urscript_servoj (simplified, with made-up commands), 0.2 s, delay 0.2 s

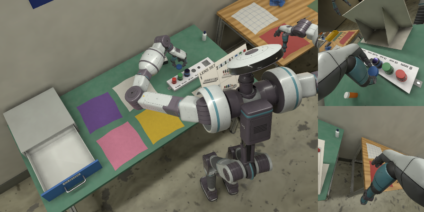R joints 70 107 -50 131 71 -53 47, 518 -502 282, 0 0 -100, 99 -15 0, 119, tips 21 -14 152, 30 130 154, 6 130 155. L joints 80 44 -58 94 99 -81 -64, 678 153 112, 1 1 -100, 26 97 1, 22, tips 22 -28 153, 22 -87 155, 9 -55 84. Torso joints 474. Base. Camera -620 606 1742, 52 -11 -85, -28 -96 -5
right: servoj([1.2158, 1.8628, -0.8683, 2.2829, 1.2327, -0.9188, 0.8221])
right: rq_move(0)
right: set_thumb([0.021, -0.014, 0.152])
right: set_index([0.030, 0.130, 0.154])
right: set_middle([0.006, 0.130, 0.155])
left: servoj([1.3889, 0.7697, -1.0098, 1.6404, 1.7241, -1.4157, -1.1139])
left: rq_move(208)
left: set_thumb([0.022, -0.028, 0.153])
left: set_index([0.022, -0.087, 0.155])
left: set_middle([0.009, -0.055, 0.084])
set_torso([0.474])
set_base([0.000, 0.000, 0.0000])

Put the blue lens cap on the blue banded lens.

left: servoj([1.3668, 0.7363, -1.0260, 1.7163, 1.6884, -1.3911, -1.0459])
left: rq_move(240)
left: set_thumb([0.022, -0.033, 0.152])
left: set_index([0.022, -0.082, 0.154])
left: set_middle([0.009, -0.055, 0.085])
set_base([0.000, 0.000, 0.0001])
